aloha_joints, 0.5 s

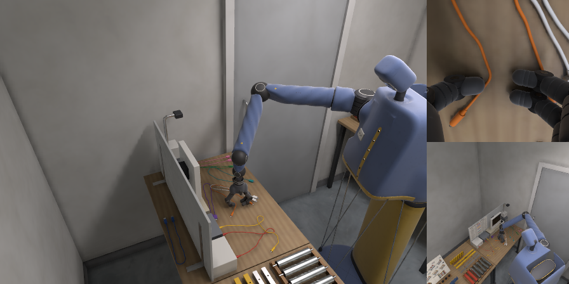R joints 93 25 -126 94 -54 0 -33, 765 -128 4, 0 2 -100, -98 -20 -1, 34, tips 0 -29 159, 15 28 160, -15 27 160. Torso joints 800. Base. Camera 956 1218 1389, -3 -83 -56, -100 6 -3
[1.619, 0.429, -2.197, 1.636, -0.949, 0.004, -0.577, 0.22, 0.000, -0.029, 0.159, 0.015, 0.028, 0.160, -0.015, 0.027, 0.160, 0.800, 0.000, 0.000, 0.000]

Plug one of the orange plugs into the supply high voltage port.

[1.648, 0.434, -2.133, 1.650, -1.016, 0.031, -0.398, 0.23, 0.000, -0.029, 0.159, 0.015, 0.028, 0.160, -0.015, 0.028, 0.160, 0.800, 0.000, 0.000, 0.000]
